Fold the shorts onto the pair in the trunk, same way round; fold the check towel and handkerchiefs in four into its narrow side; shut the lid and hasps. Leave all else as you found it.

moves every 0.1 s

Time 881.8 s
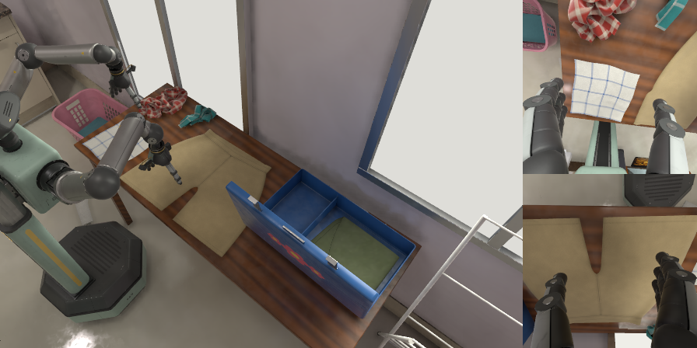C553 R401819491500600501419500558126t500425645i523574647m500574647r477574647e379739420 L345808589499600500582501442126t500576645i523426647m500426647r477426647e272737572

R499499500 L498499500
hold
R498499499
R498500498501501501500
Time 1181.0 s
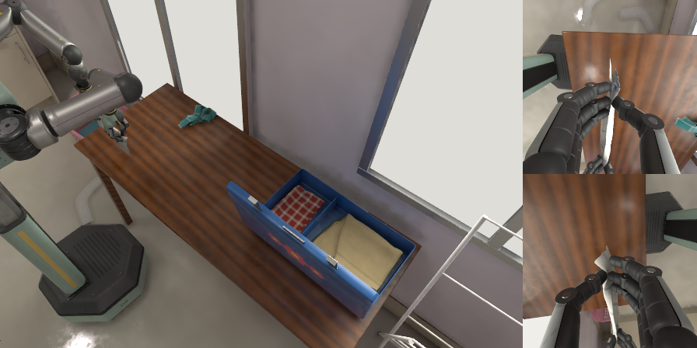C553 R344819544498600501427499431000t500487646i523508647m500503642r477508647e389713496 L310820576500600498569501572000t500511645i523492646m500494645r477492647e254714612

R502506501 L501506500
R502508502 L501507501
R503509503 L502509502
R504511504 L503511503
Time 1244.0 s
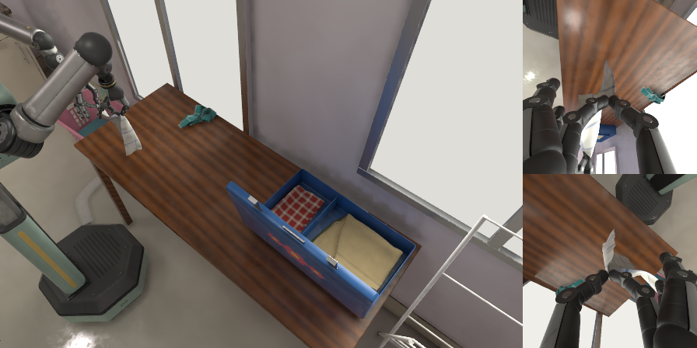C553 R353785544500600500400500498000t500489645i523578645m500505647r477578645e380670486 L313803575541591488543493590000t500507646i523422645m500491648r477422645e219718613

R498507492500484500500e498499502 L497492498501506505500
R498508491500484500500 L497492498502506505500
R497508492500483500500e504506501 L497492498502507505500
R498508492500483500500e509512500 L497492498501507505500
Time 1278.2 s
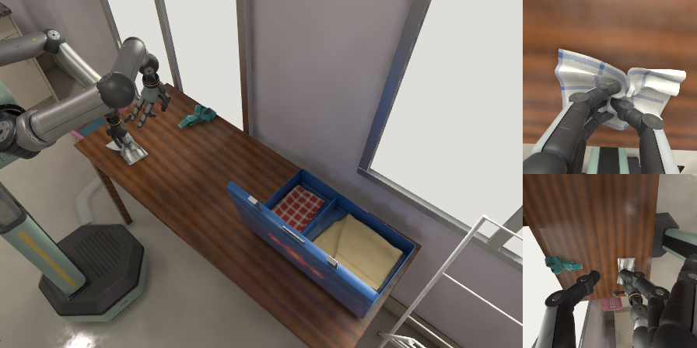C553 R397773534494600505430499429028t500476645i523602629m500522646r477602629e398683458 L334855562498600502573503432000t500510644i523506644m500492648r477501644e288734593

L499477500500500501500
L499475500
L499474501500498500500
L499473501499496500500
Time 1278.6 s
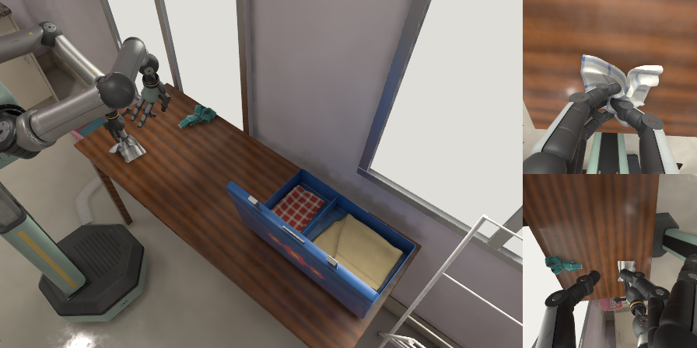C553 R397773534494600505430499429028t500476645i523602629m500522646r477602629e398683458 L334845562497600502573503432000t500509644i523506644m500492648r477501644e287728595

L501472502499495500500
L503470505500493499500
L504471506499492499500
L503472507499492499500
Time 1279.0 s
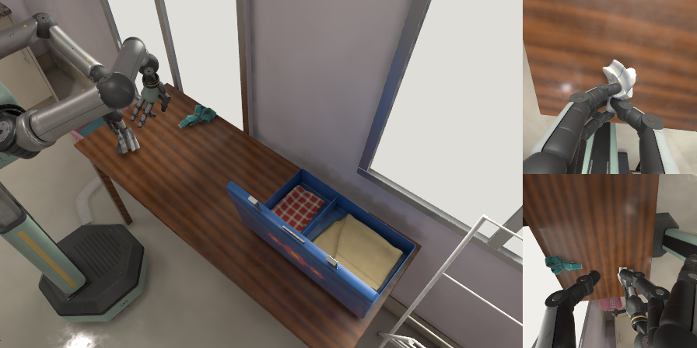C553 R397773534494600505430499429028t500476645i523602629m500522646r477602629e398683458 L335831564499600501580502440000t500509644i523507644m500492648r477502644e284720598

L503476507500492499500t500489495
L502480504499492500500
L500484502499492500500
L499488500500492500500
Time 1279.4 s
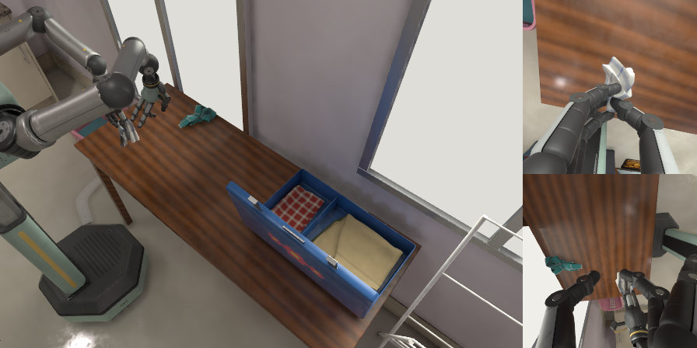C553 R397773534494600505430499429028t500476645i523602629m500522646r477602629e398683458 L337822566499600500587501451000t500509644i523507644m500492648r477502644e281716600

L499490500500491500500
L499490500500491500500
L499490500500491500500
L499491499500491500500
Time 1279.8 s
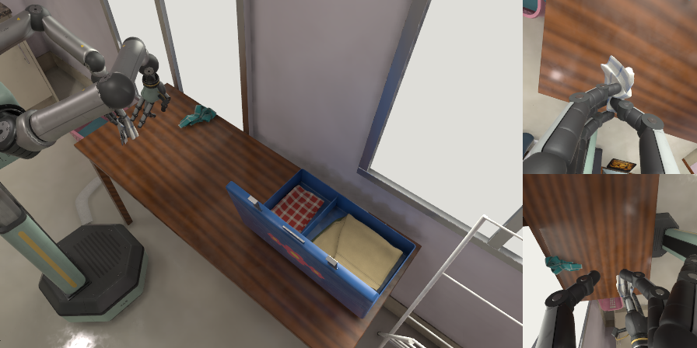C553 R397773534494600505430499429028t500476645i523602629m500522646r477602629e398683458 L337818566499600500592501462000t500509644i523507644m500492648r477502644e281714600

L499491499500491500500
L499491500500491500500
L499491500500491500500
L499491499500491500500
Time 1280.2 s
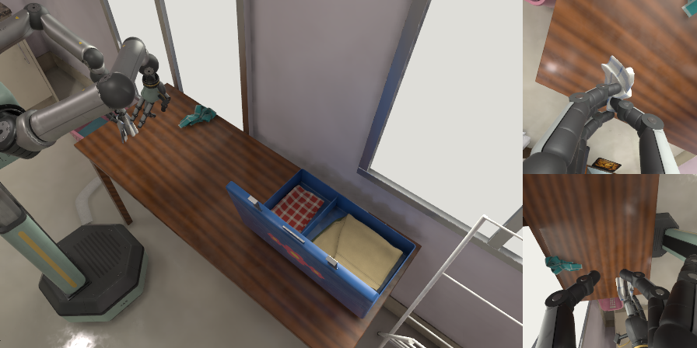C553 R397773534494600505430499429028t500476645i523602629m500522646r477602629e398683458 L337815566499600500597501475000t500509644i523507644m500492648r477502644e280713601

L499492499500492500500e501492499
L499492499500492500500e502489498
L499492499500491500500e502491498
L498492498500491500500e501491498
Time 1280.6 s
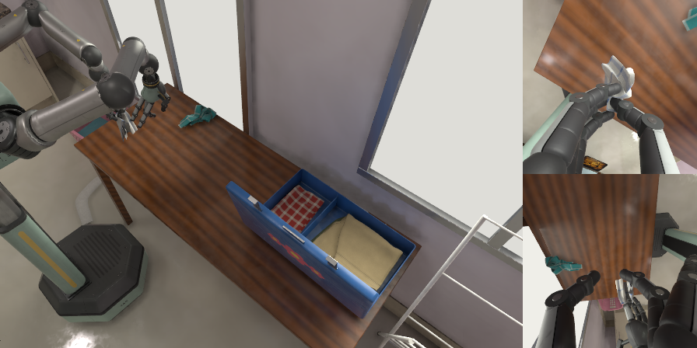C553 R397773534494600505430499429028t500476645i523602629m500522646r477602629e398683458 L337811566499600500600501490000t500509644i523507644m500492648r477502644e280709600

L499493498500491500500e501495499
L499493499500491500500e501497499
L499492499500491500500e501494499
L498494499500491500500e501492498
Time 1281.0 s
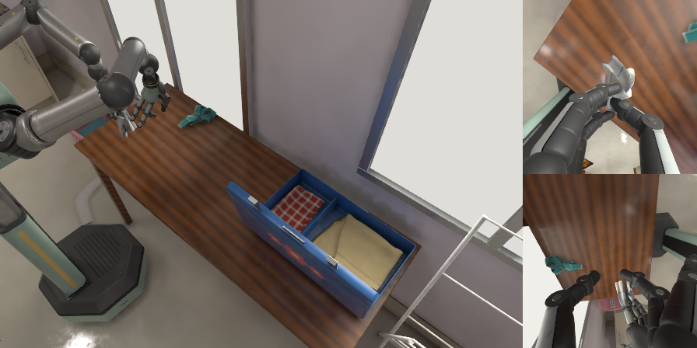C553 R397773534494600505430499429028t500476645i523602629m500522646r477602629e398683458 L337808565499600500600501502000t500509644i523507644m500492648r477502644e280706600

L499493499500491500500e501492498
L499494498500492500500e501493498
L499493498500491500500
L498494498500491500500
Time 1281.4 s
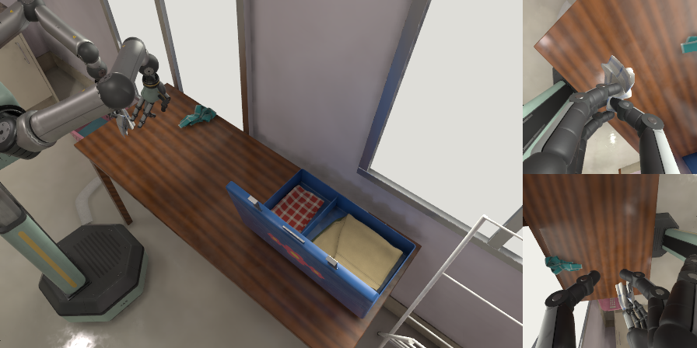C553 R397773534494600505430499429028t500476645i523602629m500522646r477602629e398683458 L337805565499600500598501518000t500509644i523507644m500492648r477502644e280703599

L498495498500491500500
L498495498500491500500
L499495498500491500500
L499495498500491500500
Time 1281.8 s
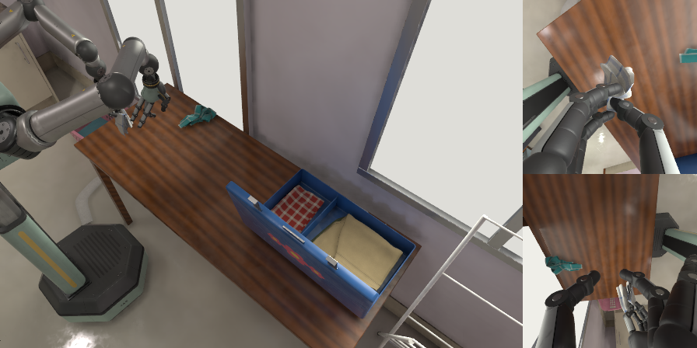C553 R397773534494600505430499429028t500476645i523602629m500522646r477602629e398683458 L337803564499600501595501531000t500509644i523507644m500492648r477502644e280703599

L498495497500491500500e501496499
L498495497500491500500e501492498
L498496497500491500500e501492498
L498496497500491500500e501494498
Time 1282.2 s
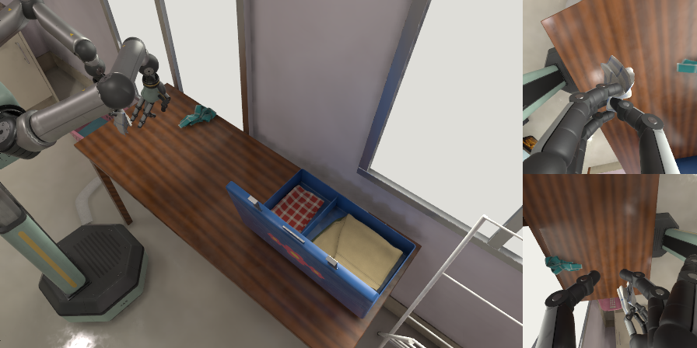C553 R397773534494600505430499429028t500476645i523602629m500522646r477602629e398683458 L337802563499600501590501544000t500509644i523507644m500492648r477502644e280700598

L498496496500492500500e501497499
L498496497500492500500
L498496497500491500500
L498497496500491499500
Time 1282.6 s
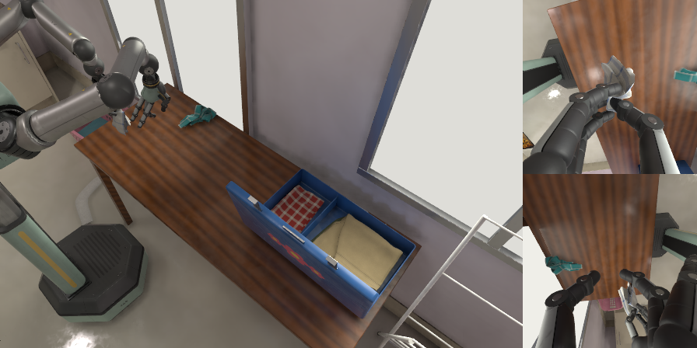C553 R397773534494600505430499429028t500476645i523602629m500522646r477602629e398683458 L336800562499600501584501554000t500509644i523507644m500492648r477502644e281699598

L497498496500491499500
L497498496500491500500
L497497496499491500500e501496498
L498497495499491500500e502493497
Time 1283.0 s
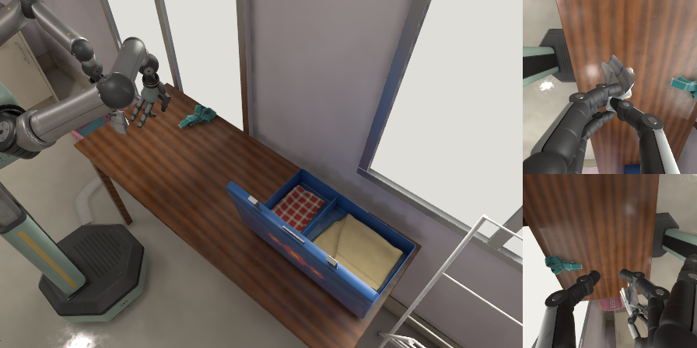C553 R397773534494600505430499429028t500476645i523602629m500522646r477602629e398683458 L336800560500600500576500565000t500509644i523507644m500492648r477502644e280699598

L498498495500491500500e503495497
L497499495500491500500e503496497
L497499496500492500500e502498498
L497498496500493500500
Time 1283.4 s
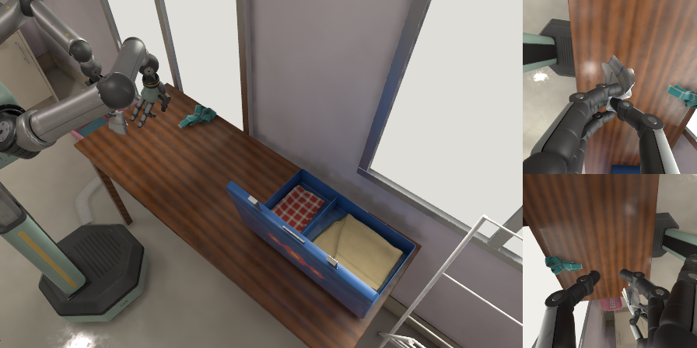C553 R397773534494600505430499429028t500476645i523602629m500522646r477602629e398683458 L335799558499600500566500575000t500509644i523507644m500492648r477502644e281697597

L497499496500495500500
L498499497500496500500
L498499498500496500500
L498499498500497500500
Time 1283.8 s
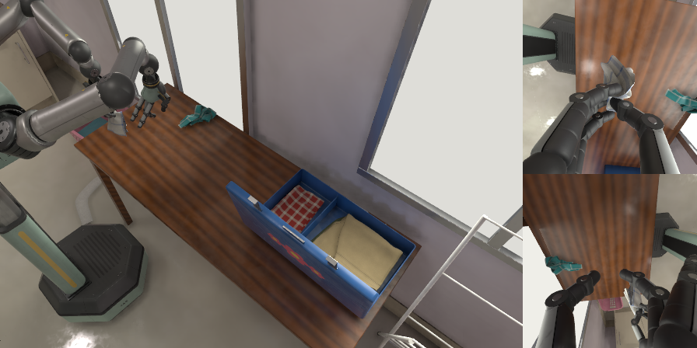C553 R397773534494600505430499429028t500476645i523602629m500522646r477602629e398683458 L335799557499600500559500581000t500509644i523507644m500492648r477502644e282697597

hold
hold
hold
hold
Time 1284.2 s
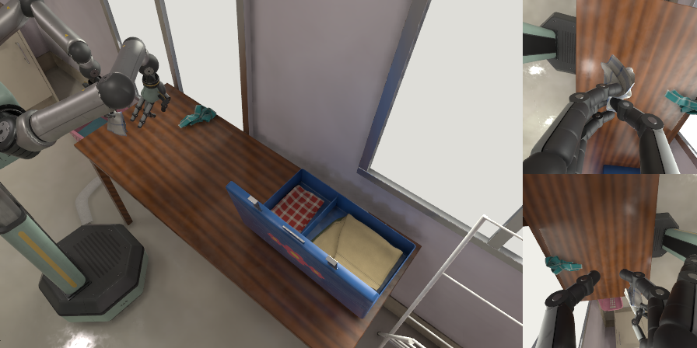C553 R397773534494600505430499429028t500476645i523602629m500522646r477602629e398683458 L335799556499600500558500581000t500509644i523507644m500492648r477502644e282697597

hold
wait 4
B501498500
B502493499
B504487499
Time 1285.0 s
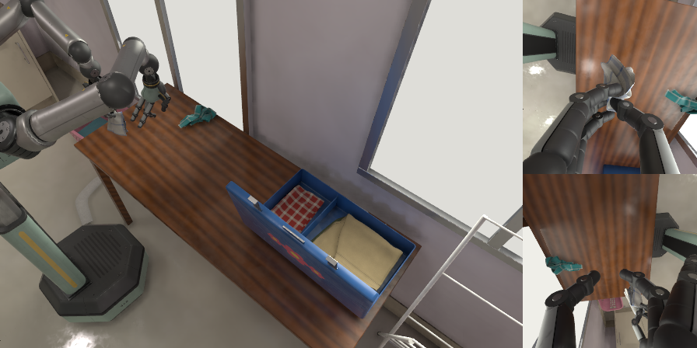C553 R398773533494600505430499429028t500476645i523602629m500522646r477602629e399683458 L336799556499600500558500581000t500509644i523507644m500492648r477502644e283697596

B506482499
B508477498
B510472497
B512468497
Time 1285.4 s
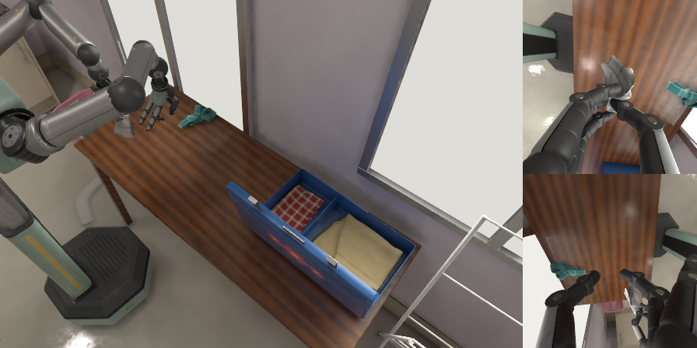C553 R406773529494600505429499429028t500476645i523602629m500522646r477602629e408683453 L344799552499600500559500581000t500509644i523507644m500492648r477502644e293697592

B513463497
B514459496
B516454496
B517451496
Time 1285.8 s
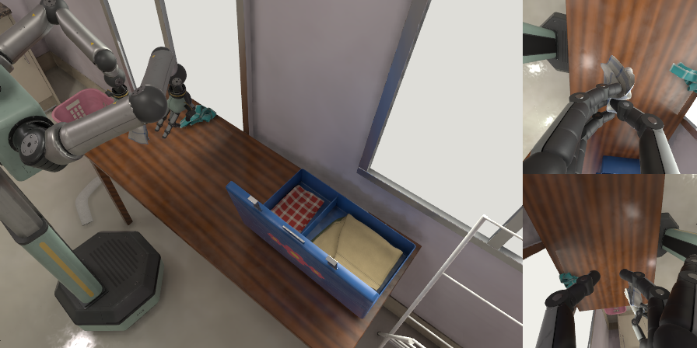C553 R426773518494600505429499430028t500476645i523602629m500522646r477602629e425683443 L364799542499600500560500580000t500509644i523507644m500492648r477502644e312697583

B518447495
B519444495
B521440495
B521439494
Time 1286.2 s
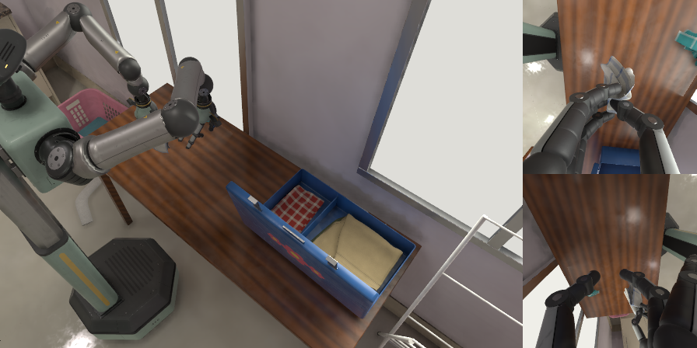C553 R451773505494600505428499431028t500476645i523602629m500522646r477602629e448683429 L389799529499600500561500579000t500509644i523507644m500492648r477502644e337697572

B522436494
B522435494
B523433494
B523433494
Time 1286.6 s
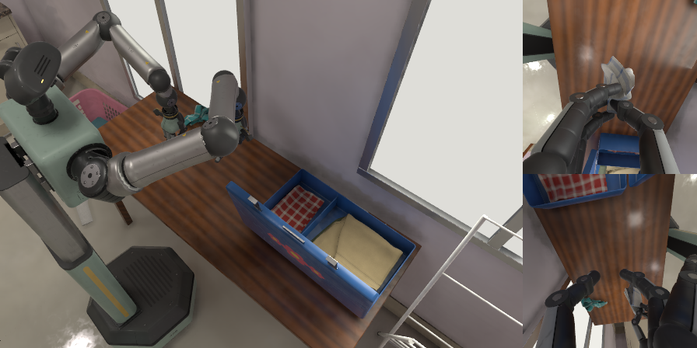C553 R475773490495600505426499432028t500476645i523602629m500522646r477602629e475683413 L414799516499600500562500578000t500509644i523507644m500492648r477502644e367697557

B523432494
B523432494
B523433494
B523433494
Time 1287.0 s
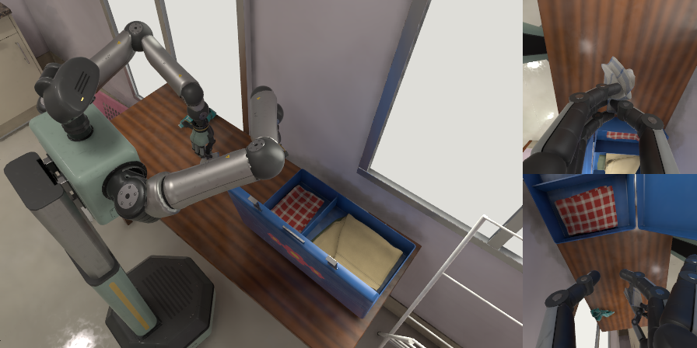C553 R508773471495600505425499434028t500476645i523602629m500522646r477602629e503683395 L447799498499600500564500577000t500509644i523507644m500492648r477502644e397697542

B523434494
B522436494
B521439494
B520442495
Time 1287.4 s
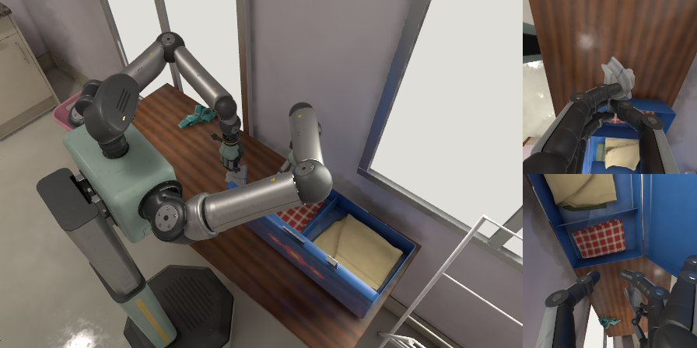C553 R535774453494600505424499435028t500476645i523602629m500522646r477602629e528683378 L475799481499600500565500576000t500509644i523507644m500492648r477502644e425697527

R496498501500500499500 L496499501 B520443495
B518447495
B517450495
B516454496
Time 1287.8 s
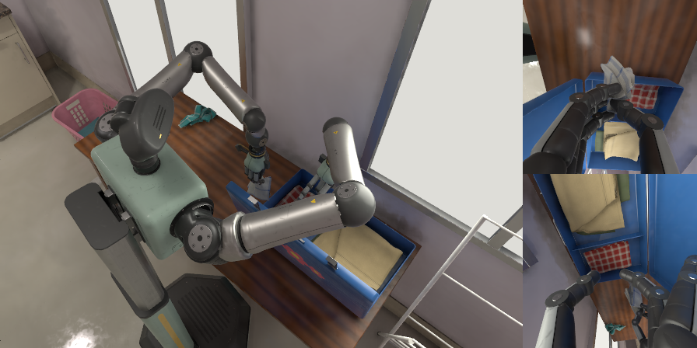C553 R558773439495600505423500436028t500476645i523602629m500522646r477602629e550683364 L498799468499600500566500575000t500509644i523507644m500492648r477502644e449697514

B515458497
B513463497
B511467497
B510472497
